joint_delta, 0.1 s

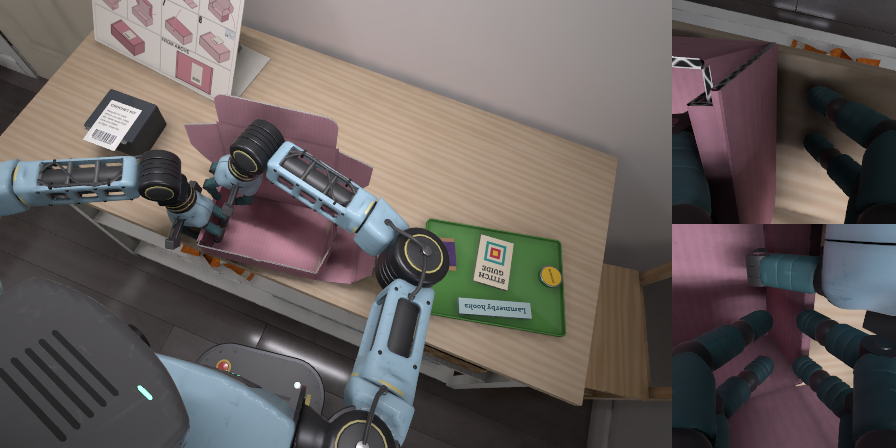R joints 78 14 -78 88 84 -76 -19, 461 93 89, 2 40 -92, -2 92 40, 15, tips 19 -15 131, 19 16 132, -19 14 131, -19 -15 131. L joints 78 51 -89 120 82 -79 -20, 393 128 18, 0 -14 -99, -2 99 -14, 32, tips 19 23 131, 19 -25 131, -19 -26 131, -19 23 131. Torso joints 612. Base. Camera 123 -167 862, 38 3 -92, 22 -97 6

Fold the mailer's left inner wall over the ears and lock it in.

R498493485494486500500486t500500500i500482495m500499500r500500500 L501499501497502499498498t500501500i500502500m500502500r500500500 T499 B500500500
